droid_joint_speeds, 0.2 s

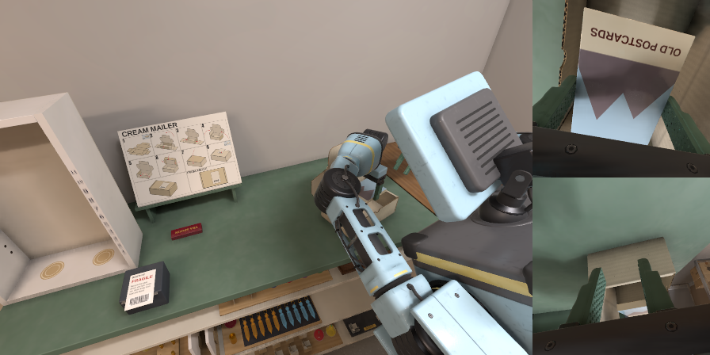R joints 127 59 -93 81 129 -81 -74, 557 -308 115, -5 61 -79, -100 -7 0, 36. L joints 137 -5 -98 65 108 -89 -15, 532 -80 121, 0 1 -100, 99 11 0, 89. Torso joints 344. Base. Camera 8 561 753, 74 -34 -58, -47 -88 -8

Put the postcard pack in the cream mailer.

[0.01, -0.01, 0.00, 0.01, -0.01, 0.00, 0.02, 0.67, -0.04, -0.25, 0.03, -0.33, -0.04, -0.07, -0.25, 0.26, -0.002, 0.000, 0.000, 0.00]
